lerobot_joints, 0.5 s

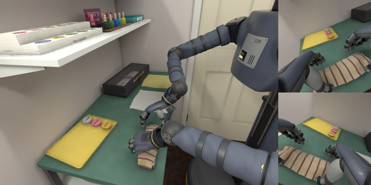R joints 67 11 -99 96 23 -75 118, 520 85 519, 9 32 -94, 97 -23 2, 74, tips 15 2 124, 21 91 125, 4 91 125, -12 92 122, -27 91 109. L joints 45 56 -66 100 59 -39 37, 546 200 519, -6 -32 -95, -97 23 -2, 74, tips 15 -2 124, 21 -91 125, 4 -91 125, -12 -92 122, -27 -93 108. Torso joints 731. Base. Camera 524 623 1021, 8 -86 -50, -100 -6 -6
{"right_j1.pos": 67.0, "right_j2.pos": 11.1, "right_j3.pos": -98.8, "right_j4.pos": 95.6, "right_j5.pos": 23.1, "right_j6.pos": -75.0, "right_j7.pos": 118.0, "right_grip.pos": 77, "right_thumb_x.pos": 15.1, "right_thumb_y.pos": 2.3, "right_thumb_z.pos": 124.3, "right_index_x.pos": 21.2, "right_index_y.pos": 91.2, "right_index_z.pos": 125.2, "right_middle_x.pos": 3.7, "right_middle_y.pos": 91.2, "right_middle_z.pos": 125.2, "right_ring_x.pos": -12.5, "right_ring_y.pos": 91.7, "right_ring_z.pos": 121.6, "right_little_x.pos": -27.4, "right_little_y.pos": 91.1, "right_little_z.pos": 108.5, "left_j1.pos": 45.3, "left_j2.pos": 55.8, "left_j3.pos": -65.6, "left_j4.pos": 100.1, "left_j5.pos": 59.0, "left_j6.pos": -38.9, "left_j7.pos": 36.7, "left_grip.pos": 77, "left_thumb_x.pos": 14.8, "left_thumb_y.pos": -2.0, "left_thumb_z.pos": 124.3, "left_index_x.pos": 20.7, "left_index_y.pos": -91.3, "left_index_z.pos": 125.1, "left_middle_x.pos": 3.9, "left_middle_y.pos": -91.1, "left_middle_z.pos": 125.3, "left_ring_x.pos": -12.5, "left_ring_y.pos": -91.6, "left_ring_z.pos": 121.8, "left_little_x.pos": -27.1, "left_little_y.pos": -92.6, "left_little_z.pos": 108.0, "t1.pos": 730.6, "forward.pos": 0.0, "left.pos": 0.0, "turn_left.pos": 0.0}

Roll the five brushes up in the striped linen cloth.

{"right_j1.pos": 68.0, "right_j2.pos": 11.2, "right_j3.pos": -93.4, "right_j4.pos": 88.5, "right_j5.pos": 40.5, "right_j6.pos": -70.7, "right_j7.pos": 107.0, "right_grip.pos": 77, "right_thumb_x.pos": 15.1, "right_thumb_y.pos": 2.4, "right_thumb_z.pos": 124.3, "right_index_x.pos": 21.2, "right_index_y.pos": 91.4, "right_index_z.pos": 125.2, "right_middle_x.pos": 3.7, "right_middle_y.pos": 91.4, "right_middle_z.pos": 125.2, "right_ring_x.pos": -12.4, "right_ring_y.pos": 91.4, "right_ring_z.pos": 122.0, "right_little_x.pos": -28.3, "right_little_y.pos": 92.7, "right_little_z.pos": 107.8, "left_j1.pos": 52.9, "left_j2.pos": 49.0, "left_j3.pos": -67.7, "left_j4.pos": 91.6, "left_j5.pos": 68.4, "left_j6.pos": -54.7, "left_j7.pos": 31.9, "left_grip.pos": 77, "left_thumb_x.pos": 14.9, "left_thumb_y.pos": -2.1, "left_thumb_z.pos": 124.4, "left_index_x.pos": 20.6, "left_index_y.pos": -91.4, "left_index_z.pos": 125.1, "left_middle_x.pos": 4.0, "left_middle_y.pos": -90.9, "left_middle_z.pos": 125.0, "left_ring_x.pos": -12.4, "left_ring_y.pos": -91.7, "left_ring_z.pos": 121.7, "left_little_x.pos": -27.1, "left_little_y.pos": -93.2, "left_little_z.pos": 107.7, "t1.pos": 730.5, "forward.pos": 0.0, "left.pos": 0.0, "turn_left.pos": 0.0}
